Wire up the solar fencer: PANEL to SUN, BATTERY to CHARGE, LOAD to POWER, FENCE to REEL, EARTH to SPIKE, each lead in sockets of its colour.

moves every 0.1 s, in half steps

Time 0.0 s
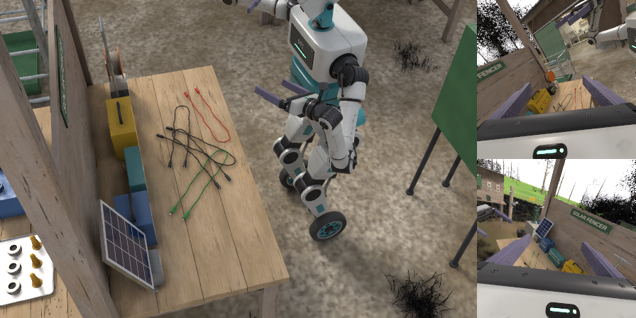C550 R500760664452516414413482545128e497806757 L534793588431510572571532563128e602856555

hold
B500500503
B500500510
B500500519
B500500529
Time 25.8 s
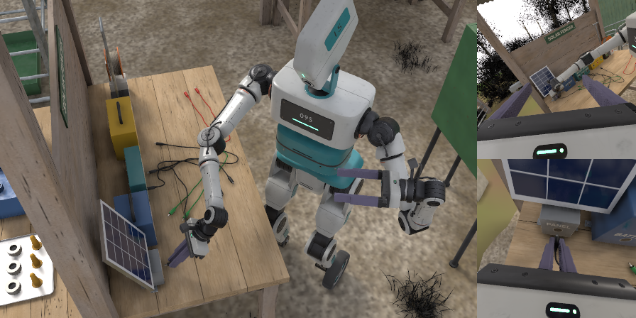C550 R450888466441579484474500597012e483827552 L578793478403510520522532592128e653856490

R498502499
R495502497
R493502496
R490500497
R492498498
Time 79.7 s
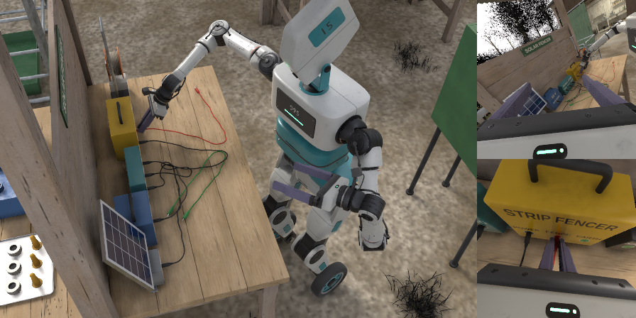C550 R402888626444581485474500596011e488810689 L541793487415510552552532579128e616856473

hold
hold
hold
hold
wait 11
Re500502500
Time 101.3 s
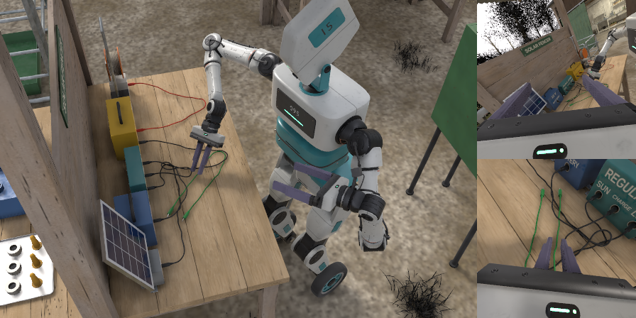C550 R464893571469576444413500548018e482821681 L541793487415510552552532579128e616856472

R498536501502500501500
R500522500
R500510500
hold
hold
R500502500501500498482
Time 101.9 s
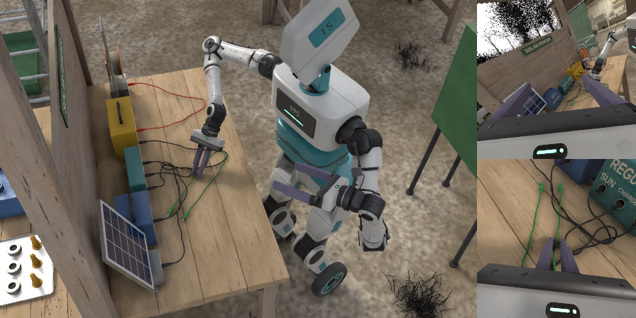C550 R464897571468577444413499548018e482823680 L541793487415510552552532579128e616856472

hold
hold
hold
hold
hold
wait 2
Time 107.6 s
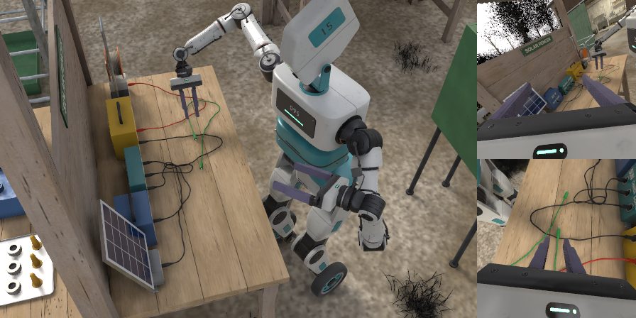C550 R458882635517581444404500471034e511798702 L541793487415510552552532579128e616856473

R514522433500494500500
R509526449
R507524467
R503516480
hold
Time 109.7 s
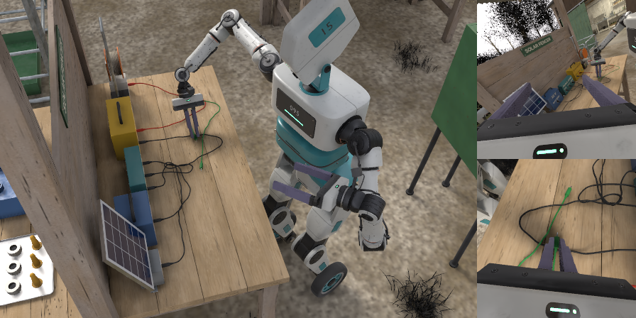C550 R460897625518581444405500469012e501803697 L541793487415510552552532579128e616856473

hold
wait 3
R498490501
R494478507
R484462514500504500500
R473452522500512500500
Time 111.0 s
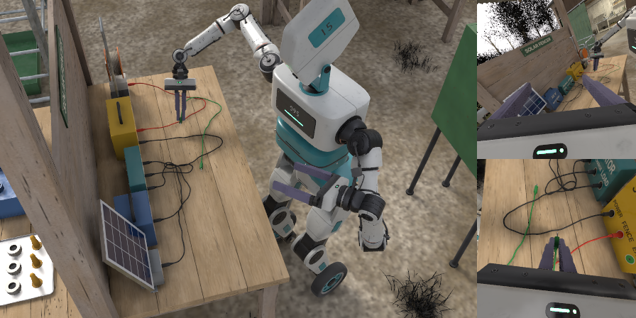C550 R443884638495581441400500508012e510798702 L541793487415510552552532579128e616856472

R421494564502564501500
R422496566500564500500
R422496566500566500500
R424496567502566501500e502486499
R426494567501564502500
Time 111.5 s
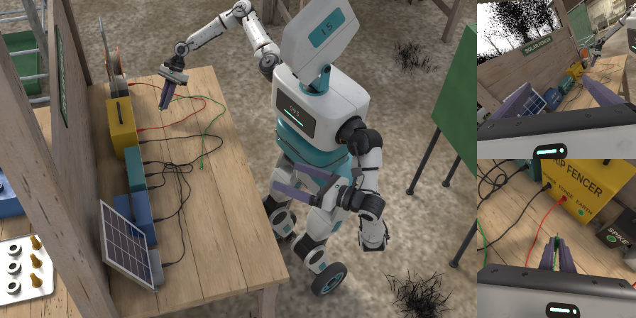C550 R422883656463581455424501564012e512795702 L541793487415510552552532579128e616856472

R426494569499564502500
R428498568500564500500
R432504554500556500500
R435512541500544500500
R444520524502528501500
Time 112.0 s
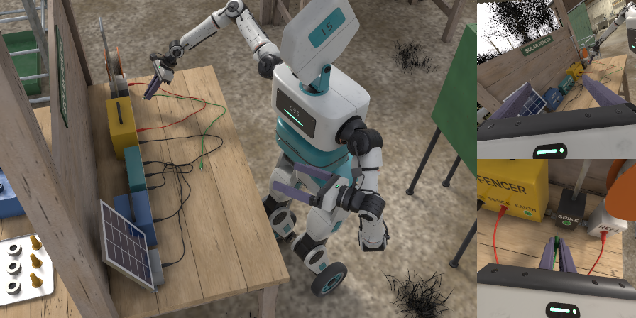C550 R402883672445581480467500594012e504791697 L541793487415510552552532579128e616856472

R456524511502516501500
R470520502499508502500
R484514498
R492506498
hold
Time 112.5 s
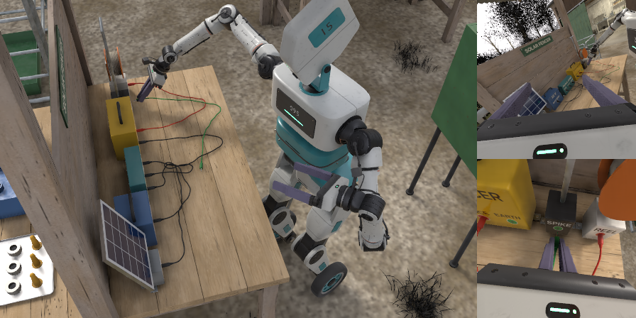C550 R395888674443581485474500597012e498796695 L541793487415510552552532579128e616856472

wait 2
R499500498
R495500497
R492500498
R492500498
R490500497502500501500
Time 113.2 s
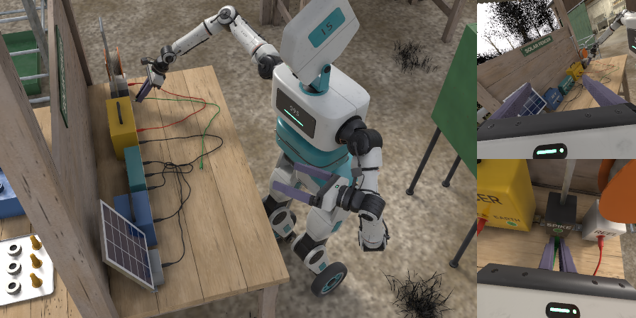C550 R393888673443581484474500597012e497797695 L541793487415510552552532579128e616856472

R490500497
R490500497
R490498497499500502500
R491498496
R489498495
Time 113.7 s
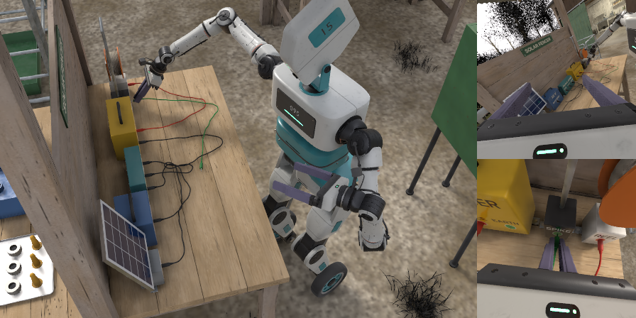C550 R391888673442580485474499597012e496799694 L541793487415510552552532579128e616856472

R487496494499500504500
R485496494
R485494494
R481494493497500503500
R479494492497500505500
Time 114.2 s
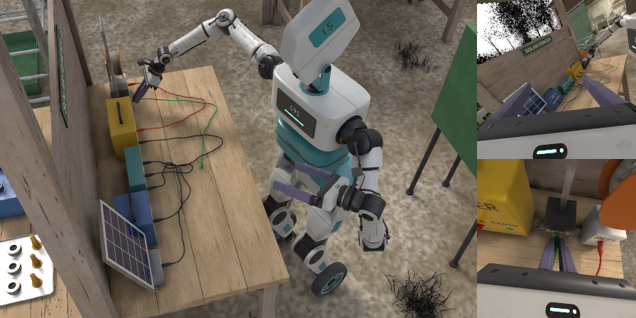C550 R390888672443581485474499597012e495800694 L541793487415510552552532579128e616856472

R475494491
hold
R481492493
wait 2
R489496495499500504500
R495498497499500502500
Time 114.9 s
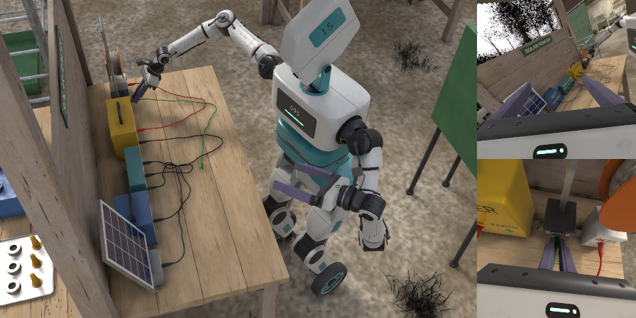C550 R389888672443581485474499597012e494801693 L541793487415510552552532579128e616856472

R499500498
R501500498500500500522
hold
hold
hold
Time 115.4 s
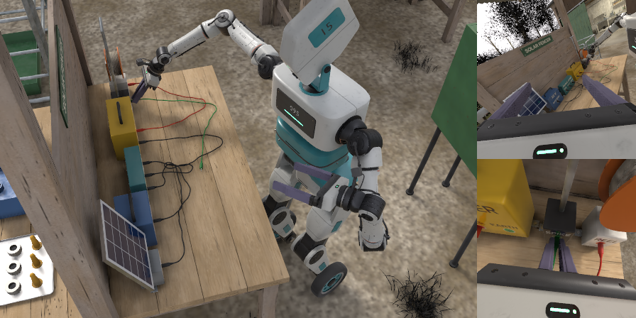C550 R389888672443581486474499597012e494801693 L541793487415510552552532579128e616856472

hold
hold
hold
hold
R507494504
R515484504
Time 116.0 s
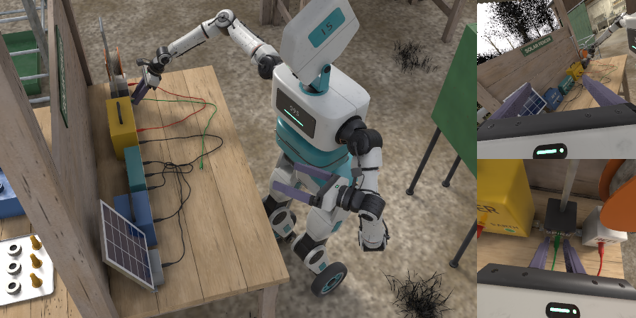C550 R390887672443581485474499597034e495800694 L541793487415510552552532579128e616856472

R531472502500498500500
R544464497500494500500
R555464479500486500500
R565472457500478500500
R570484430500468500500
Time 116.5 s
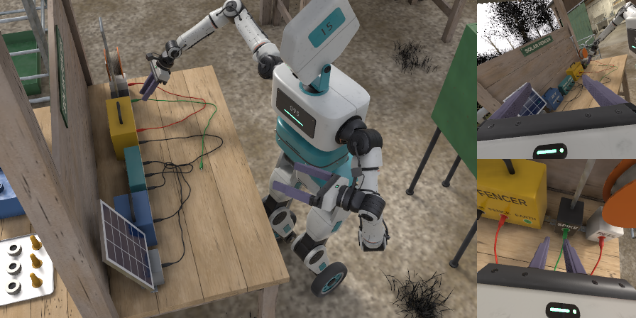C550 R402879668444580480465499594034e504788696 L541793487415510552552532579128e616856472

R575494410501458498500
R576500400499454498500
R577504396498454499500e521514514
R580504395498452499500e512514509
R580502395498452499500e503512505
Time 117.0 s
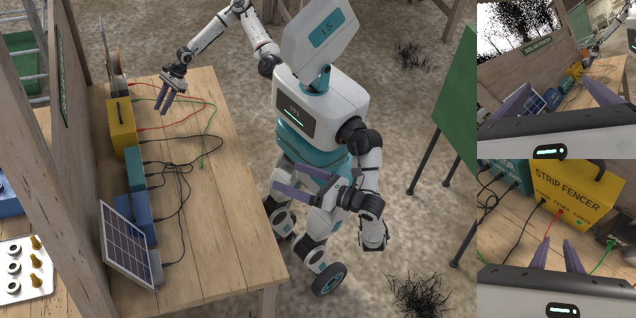C550 R423878641457580459430499571034e510787699 L541793487415510552552532579128e616856472

R579502397501452498500e497512503
R581504397501452498500e486520498
R581504397499454498500e480522497
R581502397498454499500e473524493
R580502399500452500500e464530488
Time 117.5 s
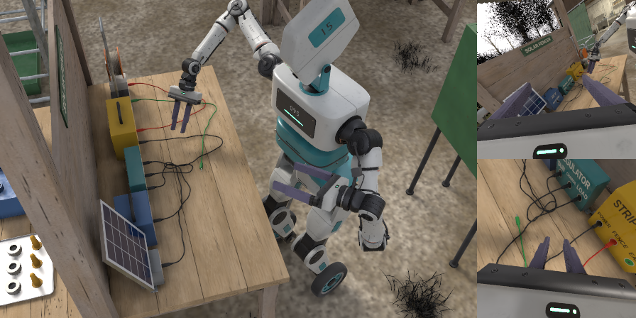C550 R446879613479581445406499534034e506791699 L541793487415510552552532579128e616856472

R579506403501454498500e458538487
R576512408499460498500e453544481
R568518417498468499500e454548479
R555526432500478500500
R541528447500488500500
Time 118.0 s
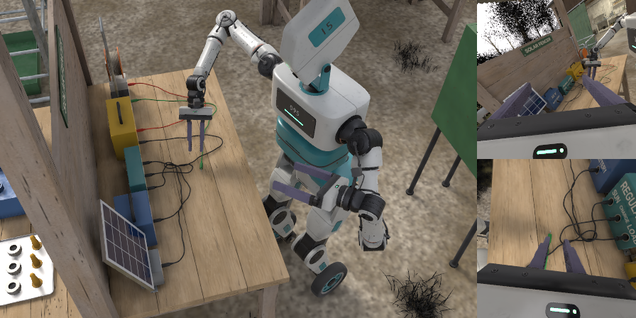C550 R465883589499581441400499501034e494803693 L541793487415510552552532579128e616856473

R528526466
R515518481
R506508491
hold
R500500500
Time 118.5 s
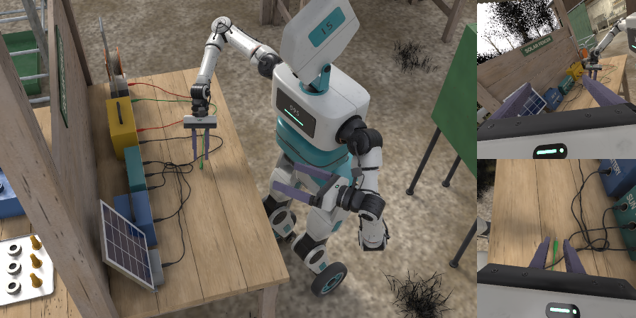C550 R469887584500581441400500499034e491807691 L541793487415510552552532579128e616856473

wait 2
R500506500
R499514502500500500493
R499522502
R500528500500500500488
R498532499
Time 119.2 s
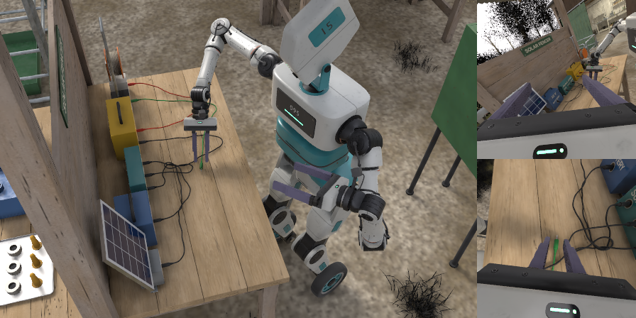C550 R469892584500581441400500499034e490809690 L541793487415510552552532579128e616856473

R498532501500500500486
R499524502
R500514500
R500508500
hold
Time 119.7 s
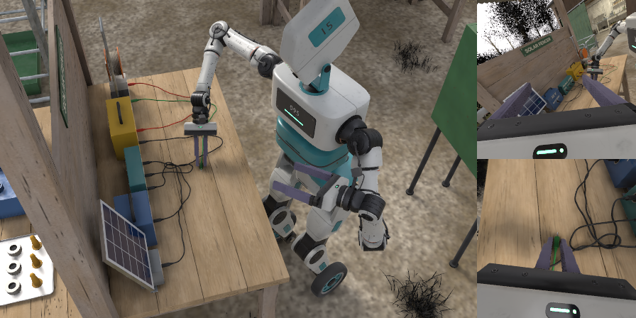C550 R469897584500581441400500499020e489811689 L541793487415510552552532579128e616856473

R499502502500500500480
hold
hold
hold
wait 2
R495490503
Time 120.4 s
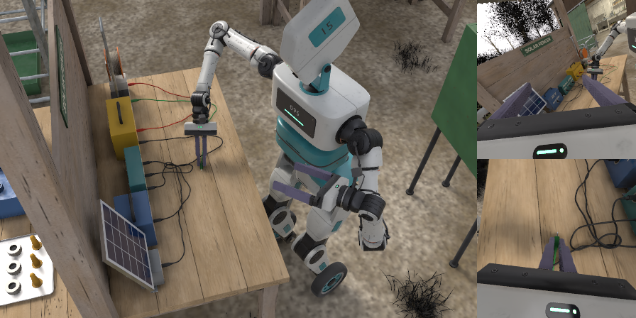C550 R469897584501581441400500499012e489811689 L541793487415510552552532579128e616856473

R492478508
R483462516500504500500
R472452528500510500500
R455452546500522500500
R439460560501536498500
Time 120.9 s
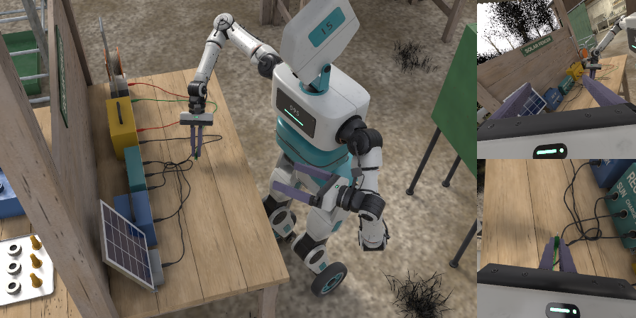C550 R462887591495581441400500508012e494803693 L541793487415510552552532579128e616856473

R422476575500548500500
R413488587500556500500
R409494594500562500500
R408494596500564500500
R408494598500562500500e519484505
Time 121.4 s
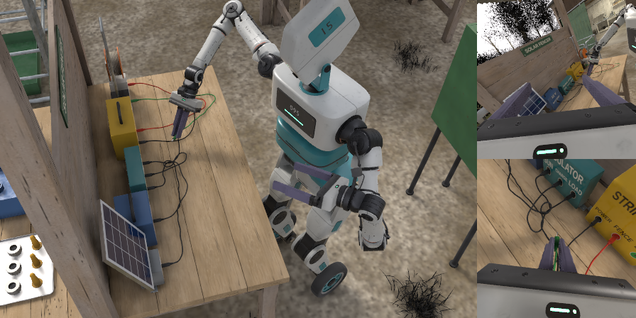C550 R439883614467581451418501557012e503791697 L541793487415510552552532579128e616856473

R410494598502562501500e513496506
R410494598502562501500
R410496596501562502500
R417504579499554502500
R426510561500542500500
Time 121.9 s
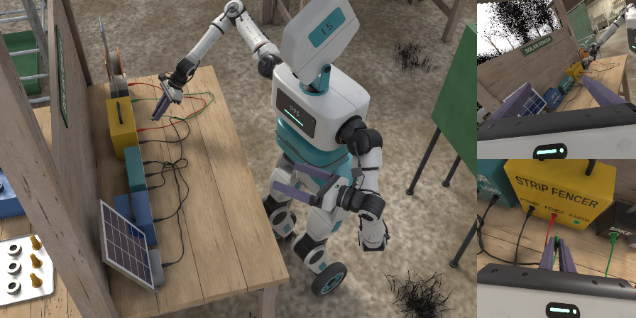C550 R415883640446581476461500592012e503793697 L541793487415510552552532579128e616856473

R438518537500528500500
R452524516500516500500
R468520502
R482512497
R492506498
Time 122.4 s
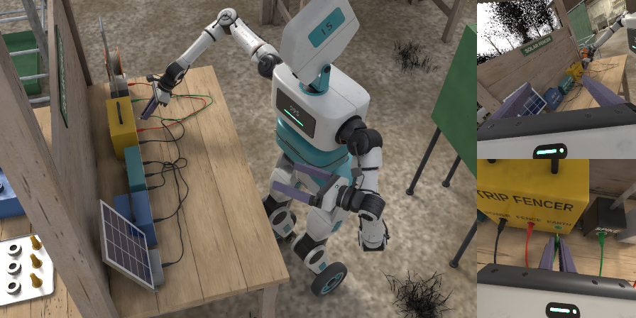C550 R403887645443581484474501597012e497800695 L541793487415510552552532579128e616856473

hold
hold
R501500498
R497500497502500501500
R493500496
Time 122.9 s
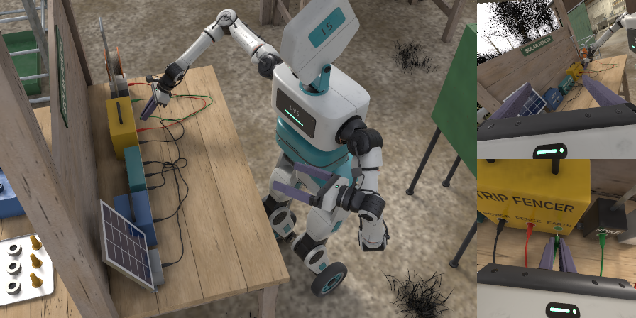C550 R402888644443581485474500597012e496801694 L541793487415510552552532579128e616856473

R490500497
R490498497
R490498497501500502500
R488498497
R489498495
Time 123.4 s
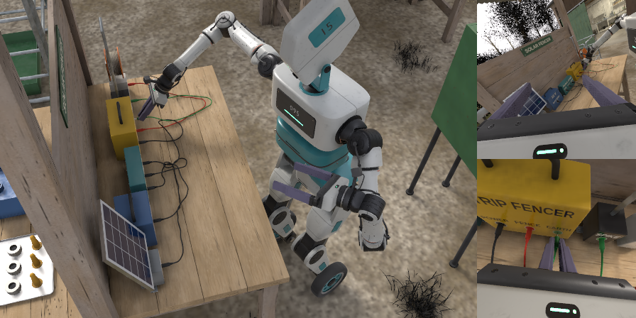C550 R400888644443581486474499597012e495803694 L541793487415510552552532579128e616856473

R491498496498500501500
R489498493
R487496493
R486496492499498504500
R484494492
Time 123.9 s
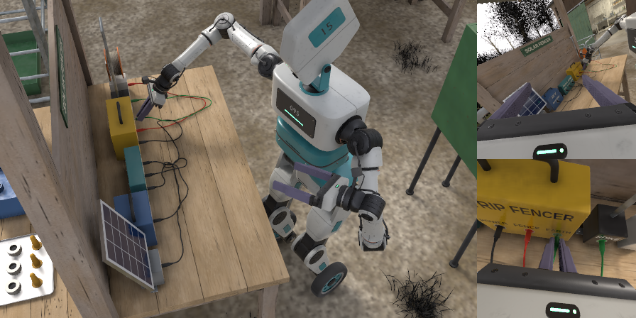C550 R398888643443581486474499597012e494804693 L541793487415510552552532579128e616856473

R482494491
R478494488497498505500
R476494488
R474494489
R476494489
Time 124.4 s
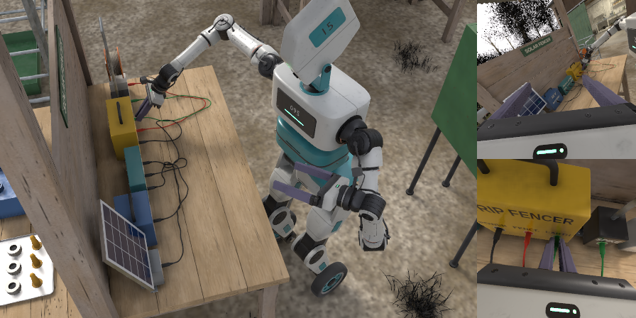C550 R397888643443581485474499597012e493805692 L541793487415510552552532579128e616856473

hold
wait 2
R487496493499500504500
R495498497
R499500498499500502500
R499500498499500502523
